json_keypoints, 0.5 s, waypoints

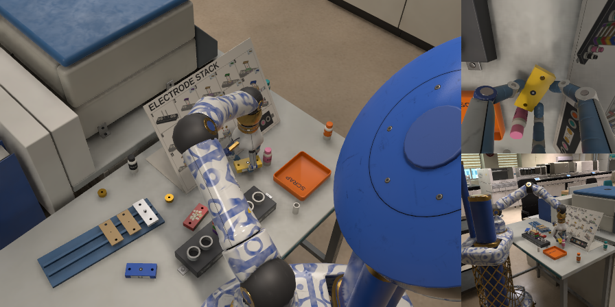R 45 -524 889, 0 0 -100, 22 -97 0, 44, tips 0 -33 147, 23 15 146, -25 16 145. Base. Camera 173 466 2111, -5 -64 -77, -100 8 0
{"arm": {"points": [45.7, -523.8, 1008.8, 38.3, -492.8, 888.8, 52.5, -554.8, 888.8], "thumb": [0.0, -32.7, 146.5], "index": [23.5, 14.8, 145.6], "middle": [-24.5, 15.7, 145.5]}, "base": [0.0, 0.0, 0.000]}

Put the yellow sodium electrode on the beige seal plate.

{"arm": {"points": [105.2, -409.1, 1140.1, 92.2, -388.4, 1020.1, 116.9, -430.2, 1020.1], "thumb": [0.0, -25.9, 144.7], "index": [23.5, 9.7, 144.6], "middle": [-24.7, 10.4, 144.5]}, "base": [0.2, 0.2, 0.000]}
